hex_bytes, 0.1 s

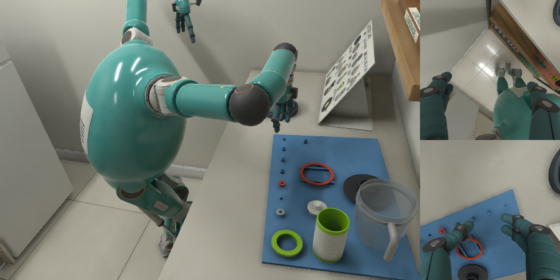R 177 645 925, -1 100 0, 51 1 86, 48, tips 0 -37 146, 12 27 147, -12 27 147. L -147 489 1407, 0 100 0, 40 0 -92, 126, tips 0 75 145, 12 -74 147, -12 -74 147. Base. Camera 767, -6 60 80, 100 9 0

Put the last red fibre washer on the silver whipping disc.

7B874D82D800800800B028007CE801800800800800800800800800800800800800000800800800800800800800800800800800800
